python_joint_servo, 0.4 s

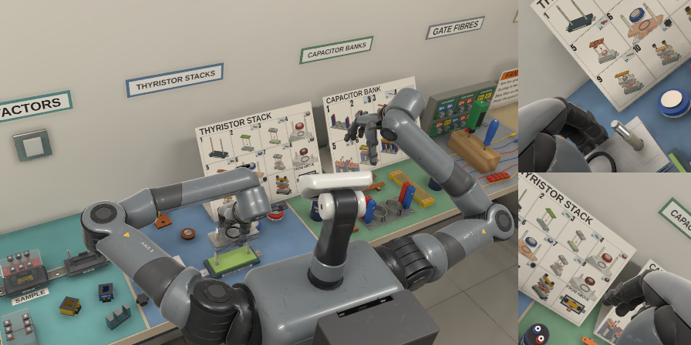R joints 11 84 29 129 86 -96 39, 460 -352 320, 0 0 -100, 100 0 0, 96, tips 17 -13 122, 29 106 123, 6 107 125, -18 107 121. L joints 85 53 -70 122 -119 92 -88, 447 21 121, -1 2 -100, -99 -12 1, 50, tips 16 -13 124, 27 -80 125, 6 -80 124, -14 -42 56. Torso joints 619. Base. Camera -465 414 1126, 70 -35 -62, -39 -92 7
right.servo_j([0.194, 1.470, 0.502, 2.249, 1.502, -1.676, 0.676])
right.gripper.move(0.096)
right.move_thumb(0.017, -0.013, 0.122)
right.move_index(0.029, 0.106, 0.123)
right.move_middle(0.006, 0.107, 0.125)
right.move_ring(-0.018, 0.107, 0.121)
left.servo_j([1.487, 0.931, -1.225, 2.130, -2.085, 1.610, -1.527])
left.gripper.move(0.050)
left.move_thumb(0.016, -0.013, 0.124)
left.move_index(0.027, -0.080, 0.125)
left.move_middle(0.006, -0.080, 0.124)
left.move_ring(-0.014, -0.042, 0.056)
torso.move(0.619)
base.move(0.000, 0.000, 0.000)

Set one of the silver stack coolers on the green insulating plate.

right.servo_j([0.193, 1.469, 0.505, 2.250, 1.501, -1.677, 0.676])
left.servo_j([1.404, 0.880, -1.332, 2.124, -2.237, 1.549, -1.459])
left.gripper.move(0.035)
left.move_thumb(0.020, -0.045, 0.117)
left.move_index(0.026, -0.064, 0.122)
left.move_middle(0.006, -0.065, 0.120)
left.move_ring(-0.013, -0.042, 0.056)
